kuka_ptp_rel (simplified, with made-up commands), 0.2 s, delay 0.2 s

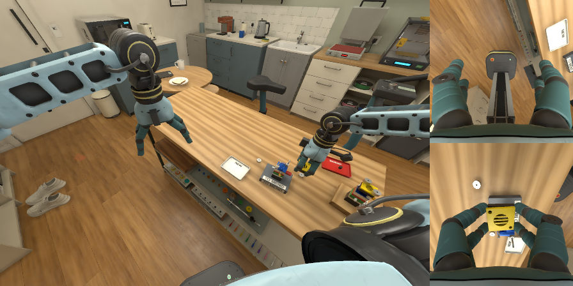R joints 18 122 -43 122 -73 56 65, 318 -465 142, 2 0 -100, -57 82 -1, 38, tips 19 -27 131, 19 26 131, -19 27 131, -19 -27 130. L joints 110 14 -90 82 -71 97 -20, 457 -2 312, 0 0 -100, 0 -100 0, 112, tips 19 66 131, 19 -66 131, -19 -66 131, -19 66 131. Torso joints 705. Base. Camera 128 -31 607, 66 -25 -71, -35 -94 0

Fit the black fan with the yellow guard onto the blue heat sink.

R: PTP_REL {A1 -2.64, A2 -2.33, A3 3.49, A4 0.01, A5 -2.50, A6 0.62, A7 3.26}
R: GRIP(22.9)
L: PTP_REL {A1 0.06, A2 0.09, A3 0.04, A4 0.24, A5 0.03, A6 0.00, A7 0.16}
